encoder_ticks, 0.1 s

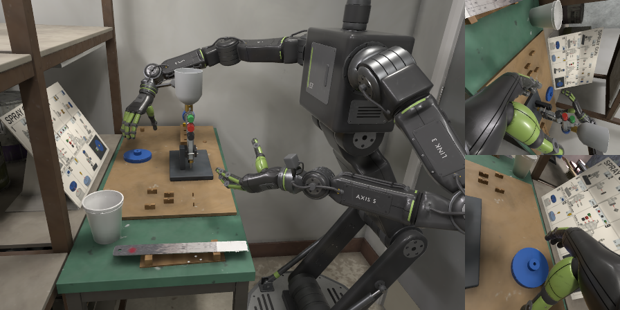R joints 84 41 -107 47 -37 55 110, 608 -298 102, -4 9 -100, 55 83 6, 96, tips 15 -19 119, 21 113 120, 4 114 122, -13 114 117, -27 108 99. L joints -28 47 -18 135 17 -7 145, 336 105 177, 37 -89 28, -76 -11 64, 96, tips 15 13 123, 21 -106 124, 4 -107 125, -13 -107 122, -28 -104 102. Torso joints 455. Base. Camera 488 898 534, -16 -90 -40, -99 15 4
3001,2520,833,2588,1627,2673,3298,96,15,-19,119,21,113,120,4,114,122,-13,114,117,-27,108,99,1725,2584,1841,3581,2241,1968,3694,96,15,13,123,21,-106,124,4,-107,125,-13,-107,122,-28,-104,102,455,0,0,2048

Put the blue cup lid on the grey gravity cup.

2985,2452,825,2521,1603,2664,3265,96,15,-20,119,21,113,120,4,114,122,-13,114,117,-28,111,97,1723,2584,1842,3582,2240,1969,3693,96,15,13,122,21,-107,123,4,-107,125,-12,-106,122,-28,-105,103,455,0,0,2048
